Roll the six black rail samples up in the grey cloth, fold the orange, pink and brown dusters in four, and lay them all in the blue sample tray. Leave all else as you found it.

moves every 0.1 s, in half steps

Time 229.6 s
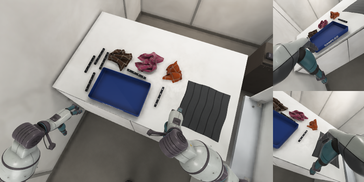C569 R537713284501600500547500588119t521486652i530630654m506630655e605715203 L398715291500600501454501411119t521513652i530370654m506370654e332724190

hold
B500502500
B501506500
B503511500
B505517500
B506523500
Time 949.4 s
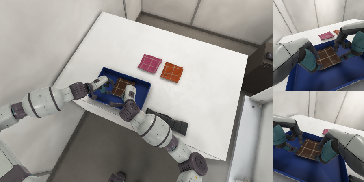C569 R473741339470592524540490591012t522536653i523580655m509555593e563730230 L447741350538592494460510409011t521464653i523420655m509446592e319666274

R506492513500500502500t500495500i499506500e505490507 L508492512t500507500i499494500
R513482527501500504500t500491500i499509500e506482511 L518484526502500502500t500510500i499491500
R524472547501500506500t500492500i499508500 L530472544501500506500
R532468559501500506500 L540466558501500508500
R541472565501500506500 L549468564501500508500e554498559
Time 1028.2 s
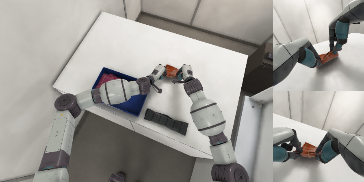C569 R564741371478594528540483590000t521538653i526558653m509556578e595702221 L541745376547585523467541415000t521453655i525434655m509444579e396705309

R501486504 L502472511e498476510
R503484505e504486503 L502474511498504498500e497476508
R503482505 L502472509500504498500
R503480505 L500472510500504498500
R501482504 L500472510498504498500
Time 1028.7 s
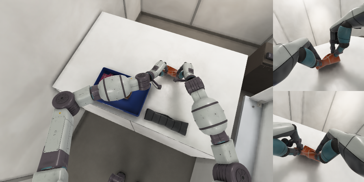C569 R565737372479593529539481590000t521538653i526558653m509556578e595699222 L542738378549585521464541416000t521453655i525434655m509444579e395700311

R501476504502500500500 L500470510
R501472506 L500464510498502498500
R501470506 L501464508
R501468506 L500464510500502498500e499474508
R501470506500500498500 L500464510
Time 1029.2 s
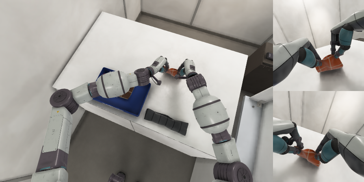C569 R565729374479593529540481590000t521538653i526558653m509556578e595696223 L542730381551584519464541416000t521453655i525434655m509444579e395695313

R499468506 L498462510
R495468507502498498500 L497464508498502498500
R486466508e501482508 L488464510
R478470508502500500500 L478468510
R464474508502500498500 L466472508
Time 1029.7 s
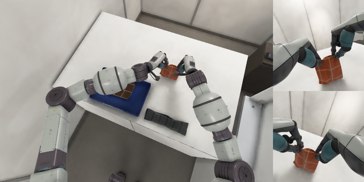C569 R562721376479593531539479590000t521538653i526558653m509556578e595692225 L539721383552584518463541416000t521453655i525434655m509444579e392690314

R454482506502500498500 L453478510e458478496
R446484506502500498500 L448484507e452480493
R444488506 L444488508e451484491
R442492506502500498500 L444492506498500500500e451488489
R444496506 L444496506e451486489
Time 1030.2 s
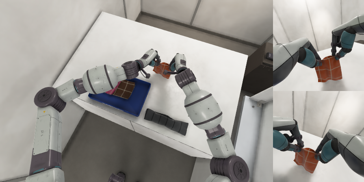C569 R548718378481592533539477589000t521538653i526558653m509556578e591692229 L526717385552584518464541416000t521453655i525434655m509444579e381686312

R444498504502500498500 L444498504
R443498502 L445500502
R443502500502500500500 L443500502
R443502500502500500500e483506513 L443502502
R443506498502500498500e481504517 L443504500
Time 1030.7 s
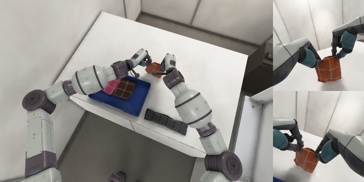C569 R534718378481592534539475589000t521538653i526558653m509556578e586694233 L511717386552584518464541416000t521453655i525434655m509444579e368684308

R443504500502500498500e479506516 L445506500
R443506500e477510516 L443504500
R441506499e477508516 L445504500
R443504498502500498500e477508516 L443502500
R447502498e477508516 L445504500
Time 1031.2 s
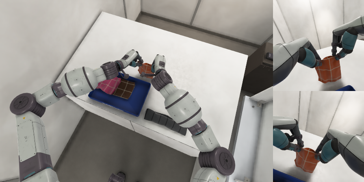C569 R520719378482592536538473588000t521538653i526558653m509556578e581696238 L497719386552584518464541416000t521453655i525434655m509444579e357681303

R453504499e479506514 L455504500
R467502500 L467504500
R484502501 L484502501
hold
hold
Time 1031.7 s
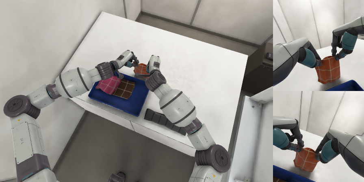C569 R514720378482592536538473588000t521538653i526558653m509556578e577697240 L491719386552584518464541416000t521454655i525434655m509444579e351680300

L500500500
hold
hold
hold
hold
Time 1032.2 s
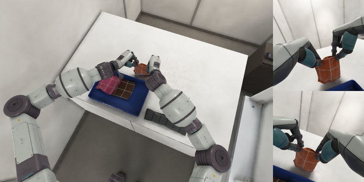C569 R514720378482592536538473588000t521538653i526558653m509556578e577697240 L491719386552584518464540416000t521454655i525434655m509444579e351680300

hold
hold
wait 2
R497502493 L497504493
R494506487 L494508487
R490512478 L490512478
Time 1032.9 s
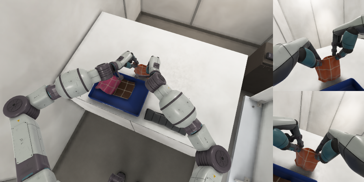C569 R513721377482591536538473588000t521538653i526558653m509556578e578698239 L490720384552584518463540416000t521454655i525434655m509444579e350680300

R489516473 L487514473
R487518469 L485516471
R487518469 L485516471
R487516471e511512486 L485516471
R489516472502500500500e511510486 L487514471
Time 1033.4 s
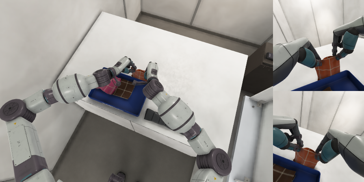C569 R510725369482591537538472588000t521538653i526558653m509556578e580702236 L487724377552584518464541416000t521454655i525434655m509444579e345682296

R489514472 L489514473
R487514471 L489512473
R489514473 L487516473
R489512473500500498500 L487514473
R489514473 L487512473e480496486
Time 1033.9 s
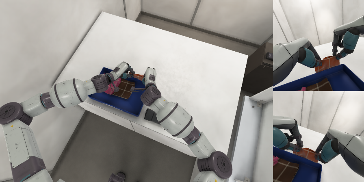C569 R507728362482591538538471588000t521538653i526558653m509556578e582706232 L483728370552584518464541416000t521454655i525434655m509444579e341683292

R487512473 L489510473e484494489
R489510473 L491510474
R489508473 L491512474498500500500
R490510476e508506489 L488510475
R490510476e508504491 L488510477
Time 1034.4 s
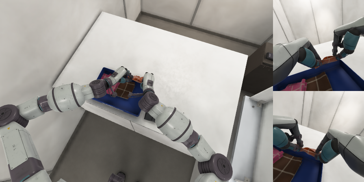C569 R504731356483591538538471588000t521538653i526558653m509556578e583709230 L481730363552584518464540416000t521454655i525434655m509444579e337683289

R490510476e506506491 L490508476
R490510476e504508491 L490508476498502502500
R490510476 L490506476
R490508476 L490506476
R490508478 L490508478
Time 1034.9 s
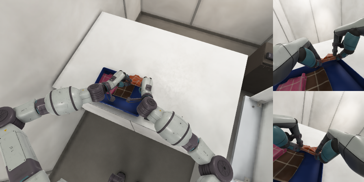C569 R502733350483591538538471588000t521538653i526558653m509556578e584711227 L478732358551584517463539416000t521454655i525434655m509444579e333682286

R490506480 L492506478498500500500
R490506480 L491506480
R492506478498500502500 L491504480498500502500
R492506478e505500495 L490504480
R491506480 L491502480
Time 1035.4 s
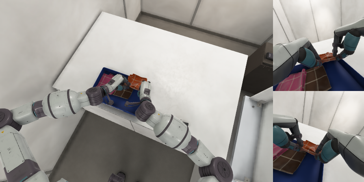C569 R499734344482591537539472588000t521538653i526558653m509556578e584713225 L476733352551585516463538415000t521454655i525434655m509444579e330681284

R493504484498500500500 L493504482
R496504489 L494502487498500500500
R499500494
hold
hold
hold
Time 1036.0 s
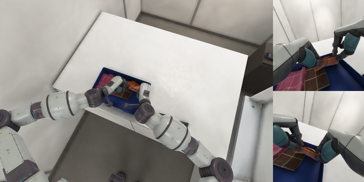C569 R498735342482591536539473588000t521538653i526558653m509556578e585713225 L475734350551585515463537415000t521454655i525434655m509444579e329681283

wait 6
Rt501506499i500497499m500499501
Rt501503499i499506501m500499506
R500502500t500501500i497516502m500498510
Rt500499500i497522502m500500508
Ri497521501m500501508
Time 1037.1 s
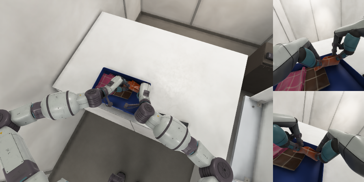C569 R498735342482591536539473588003t521539653i524571655m509554587e585713225 L475734350551585515463537415000t521454655i525434655m509444579e329681283

Ri499508499m500500506
Rm500500503
Rm499499502
Ri500499500
R500500502
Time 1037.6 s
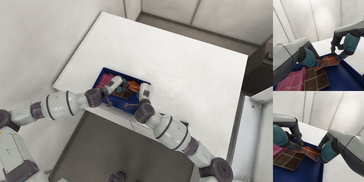C569 R498735342482591536539473588009t521537653i523579655m508554593e585713225 L475734350551585515463537415000t521454655i525434655m509444579e329681283

hold
R500502502
hold
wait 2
R500502500
hold
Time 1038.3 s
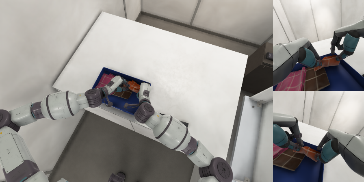C569 R498735342482591536539473588009t521537653i523579655m508554593e584714225 L475734350551585515463537415000t521454655i525434655m509444579e329681283

hold
hold
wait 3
R498500498504500499500
R499500496509500498500
R497502493513500494500
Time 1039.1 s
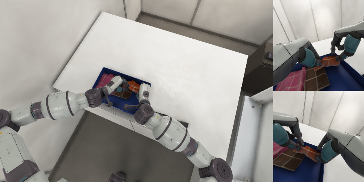C569 R498736342483590540538469587009t521537653i523579655m508554593e585715224 L475734350551585515463537415000t521454655i525434655m509444579e329681283

R497504493518500493500
R495506493520500491500
R497506493520500491500e503516484
R497504493518500491500
R497504493518500491500
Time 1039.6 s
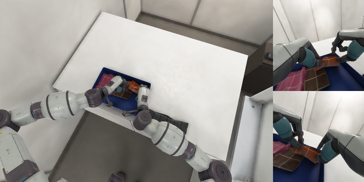C569 R498736341490584554535452581009t521537653i523579655m508554593e585719220 L475734350551585515463537415000t521454655i525434655m509444579e329681283

R495506493520500493500
R497504493520500493500
R499504494515500495500
R501502496511500494500
R500502498507500497500
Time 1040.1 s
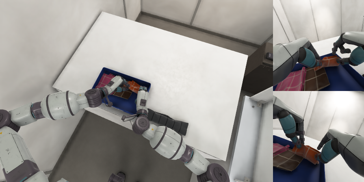C569 R497737340494576564532440574009t521537653i523579655m508554593e584724216 L475734350551585515463537415000t521454655i525434655m509444579e329681283

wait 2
Rt500501500i500499500
R500502500t500504500i500496500
hold
Rt500504500i501495500
Rt500504500i501495500
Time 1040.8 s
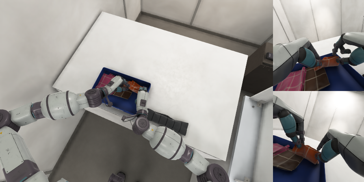C569 R497737340494576565532440573004t521541653i524575655m508554593e584724216 L475734350551585515463537415000t521454655i525434655m509444579e329681283

hold
Rt500504500i500495500
Rt500504500i500495500
Ri500495500
Rt500504500i501495500
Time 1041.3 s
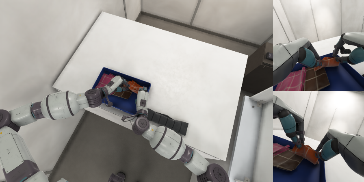C569 R497737340494576565532440573000t522546653i525568655m508554593e584724216 L475734350551585515463537415000t521454655i525434655m509444579e329681283

Rt500504500i501495499
Rt500504500i501494499
Rt500505500
Rt500506500
Rt500507499
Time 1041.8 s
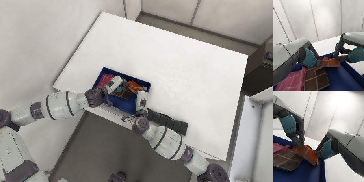C569 R497737340494576565532440573000t521549654i525565655m508554593e584724216 L475734350551585515463537415000t521454655i525434655m509444579e329681283

Rt500506498
Rt501511496i501490497m501500497
Rt502516494i503484494m501499496
Rt502516494
R498502498i503484494m500500496
Rm500500496
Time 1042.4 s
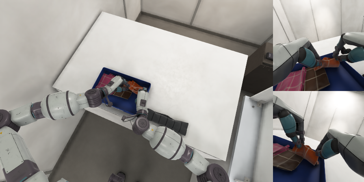C569 R497737340494576565532440573000t521551653i526565655m509553589e584725216 L475734350551585515463537415000t521454655i525434655m509444579e329681283

R498502498m500500496
Rm500500496
R498502498m500500496e504494501
Rm500500496
R500502498m500500496
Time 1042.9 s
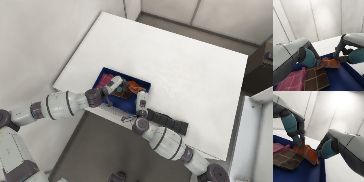C569 R497737339494576565532440573000t521551653i526565655m509554582e584724216 L475734350551585515463537415000t521454655i525434655m509444579e329681283

R500502498m500501497 L500502500
hold
Rm500502499
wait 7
R498502498498500502500 L498502498
R497504495496500501500 L499506494498500502500
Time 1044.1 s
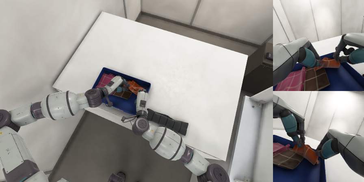C569 R497738339494576564532440574000t521551653i526565655m509556579e584724216 L475734350551585515463537415000t521454655i525434655m509444579e329681283

R496504491491500502500 L496510491
R496506487489500504500 L496512489496500501500
R494506487489500506500 L494514489496500501500
R494508487487500506500 L496514487495500503500
R494508489487500506500 L496514489495500503500
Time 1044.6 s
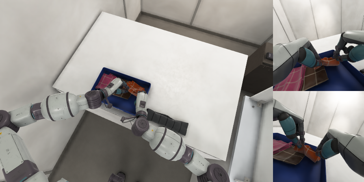C569 R495740336491581557534448578000t521551653i526565655m509556579e584724216 L473737347549586512463534414000t521454655i525434655m509444579e328681282

R496510489487500504500 L496514489493500503500
R496512489485500505500e503490507 L494516489
R496510489485500505500 L496516489495500503500
R496510489483500505500 L496516489493500503500
R496512491483500505500 L498516489493500503500
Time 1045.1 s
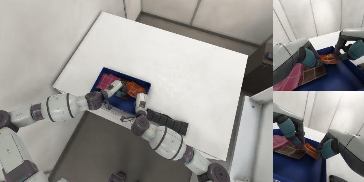C569 R494743332487587547537460584000t521551653i526565655m509556579e585723217 L472741344547588508462529412000t521454655i525434655m509444579e328681282

R497512493483500505500 L496516491493500503500
R496514491483500505500 L498518491493500503500t502477493
R498514491483500505500 L497516493493500503500
R497516493482500507500e496492511 L498516491
R497516495483502505500e498490512 L497514493495500503500
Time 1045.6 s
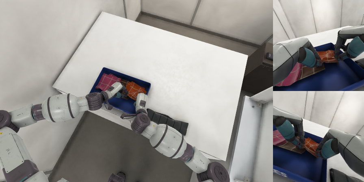C569 R493747330482593533538475589000t520551653i526565655m509556579e584722219 L471745342546589504461524411000t521453655i525434655m509444579e328681282

R497516495483500505500 L497516493493500503500
R497514495485500503500 L499512496494500501500
R498510498489500502500 L498510498496500501500
L500506498
R500502500 L500502500
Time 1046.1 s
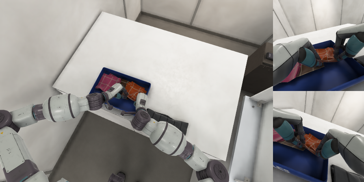C569 R492750328480595524539486591000t520551653i526565655m509556579e583721221 L471748341544590500461519410000t521453655i525434655m509444579e329682282

hold
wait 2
R500502500
R500506500498500502500
R502510500
R502512502498500502500
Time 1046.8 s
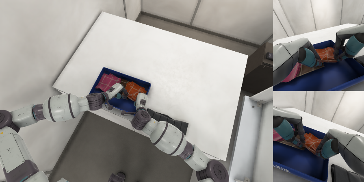C569 R492751328479595523539487591000t520551653i526565655m509556579e583721221 L471749341544590500461519410000t521453655i525434655m509444579e329682282

R502514502498500502500
R500514502496500501500
R502512502
R502508502
hold
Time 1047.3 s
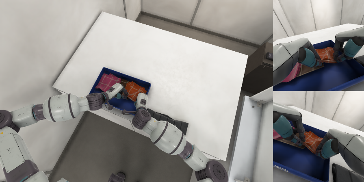C569 R492754329479596520539489591000t520551653i526565655m509556579e582722220 L471749341544590500461519410000t521453655i525434655m509444579e329682282

R500502500
hold
hold
R500502502498498500500t502512496i501488496m500500501
R501502506498498502500t501500499i499500499m500499506
R502500509498498502500t501485500i497517501m500498510
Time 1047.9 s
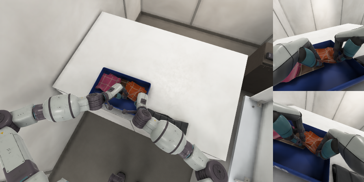C569 R492754329478596519539490592000t520549653i525564655m509555582e582722221 L471749341544590500461519410000t521453655i525434655m509444579e329682282

R502500509498498502500t501481500i497520501m500500508
R501500508498496500500t501481500i497522499m500500508
R501500508498496502500t500490500i499512498m500500505
R501500506t500497500i500503499
R503498507498498502500t500501500i500499500
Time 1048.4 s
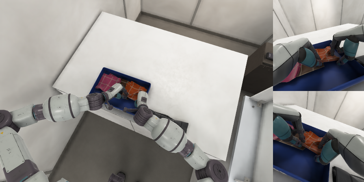C569 R493754331477596517536492593019t521530653i523586655m509554592e582721221 L471749341544590500461519410000t521453655i525434655m509444579e329682282

R503500507498496500500
R502498509498496502500e503488507
R501500508
R501498508498498502500
hold
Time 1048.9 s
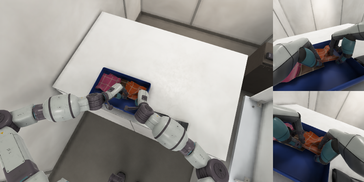C569 R493754333475596514534495594018t521531653i523584655m509554592e582719223 L471749341544590500461519410000t521453655i525434655m509444579e329682282

R502498502
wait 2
R500502500498500500500
R500502500496500501500
R500502502491500502500
R500502502489500504500
